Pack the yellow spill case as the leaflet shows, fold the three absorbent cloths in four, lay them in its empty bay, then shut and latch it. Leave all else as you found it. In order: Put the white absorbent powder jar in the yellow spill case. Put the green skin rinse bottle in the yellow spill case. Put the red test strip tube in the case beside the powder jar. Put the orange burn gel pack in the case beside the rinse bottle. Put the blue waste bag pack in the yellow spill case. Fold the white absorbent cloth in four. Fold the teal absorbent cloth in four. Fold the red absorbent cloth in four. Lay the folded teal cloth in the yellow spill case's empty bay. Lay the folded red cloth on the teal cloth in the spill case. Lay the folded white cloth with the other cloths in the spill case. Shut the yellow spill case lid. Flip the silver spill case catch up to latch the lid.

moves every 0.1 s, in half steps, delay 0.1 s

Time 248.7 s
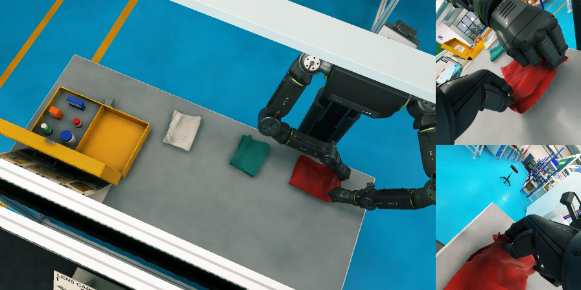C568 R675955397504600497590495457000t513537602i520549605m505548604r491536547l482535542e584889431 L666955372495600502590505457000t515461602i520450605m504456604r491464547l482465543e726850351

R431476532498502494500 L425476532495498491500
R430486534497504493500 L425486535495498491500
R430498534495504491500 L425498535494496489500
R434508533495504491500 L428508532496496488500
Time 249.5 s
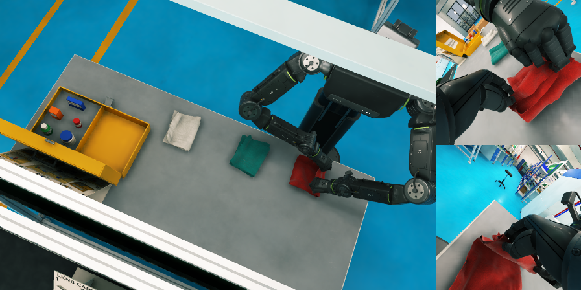C568 R655952406512599494588487454000t513537602i520549605m505548604r491536547l482535542e566883446 L646952381505600498591494460000t515461602i520450605m504456604r491464547l482465543e709852350

hold
L501500502500500500500
L501498502
hold
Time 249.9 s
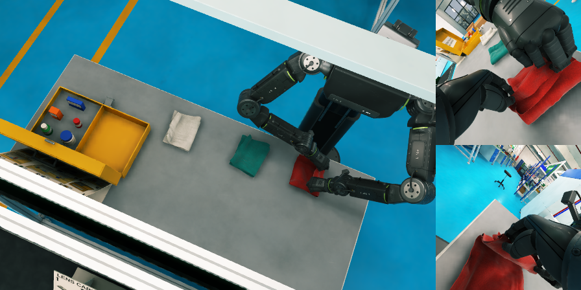C568 R654953407512599494588486454000t513537602i520549605m505548604r491536547l482535542e565883447 L644953381506600497592493460000t515461602i520450605m504456604r491464547l482465543e707853350

hold
hold
R503500500
hold
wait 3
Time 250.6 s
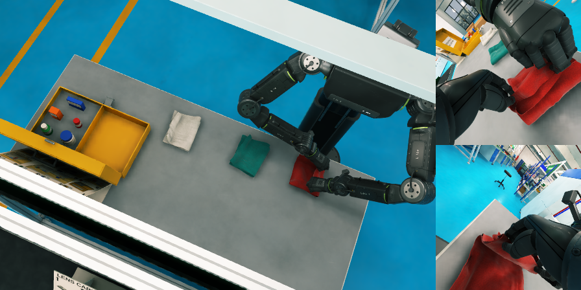C568 R654953406512599494588486454000t513537602i520549605m505548604r491536547l482535542e565883447 L644953381506600497592493460000t515461602i520450605m504456604r491464547l482465543e707852350

R497502505 L497502505
R492506509 L492508509
R481516518 L481516518
R472526525 L472526525
R465534530499500498500 L467534532
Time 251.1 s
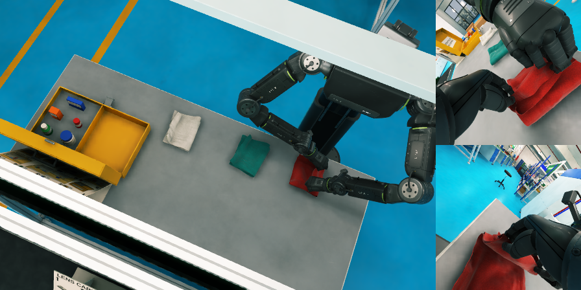C568 R652954408512599494588486454000t513537602i520549605m505548604r491536547l482535542e565883448 L642955383506600497592493460000t515461602i520450605m504456604r491464547l482465543e705854351

R465540533497500497500 L465538533499500498500
R467544532494504489500 L467544532494502489500
R470546530489508483500 L470544530491506482500e416520529
R476538524489508480500 L476536524491506479500e416508527
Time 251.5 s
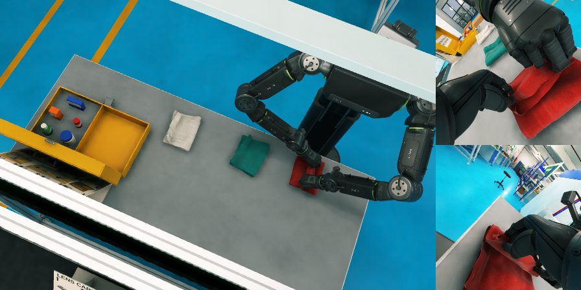C568 R647961412515598492587483453000t513537602i520549605m505548604r491536547l482535542e563882453 L637961387509600496591490460000t515461602i519450605m504456604r491464547l482465543e699860354

R484528518489508483500 L484526518491506482500e435502522
R492516512 Le460500514
L498506504
hold
